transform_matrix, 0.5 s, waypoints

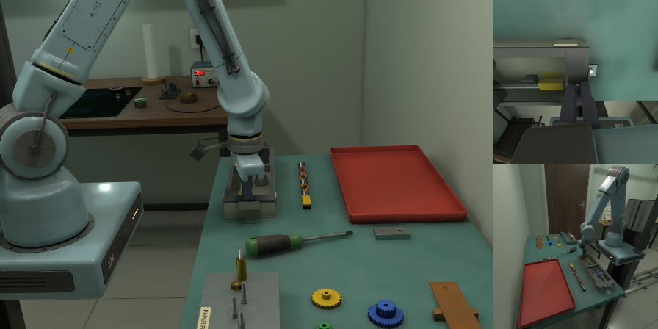R 419 111 53, -2 0 -100, 22 -98 0, 7. Base. Camera 481 -853 498, -6 93 -37, 100 4 -5
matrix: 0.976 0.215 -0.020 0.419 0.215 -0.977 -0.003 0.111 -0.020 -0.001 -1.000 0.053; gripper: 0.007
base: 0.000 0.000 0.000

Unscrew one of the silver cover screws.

matrix: 0.153 0.988 -0.001 0.422 0.988 -0.153 -0.002 0.108 -0.002 0.000 -1.000 0.053; gripper: 0.000
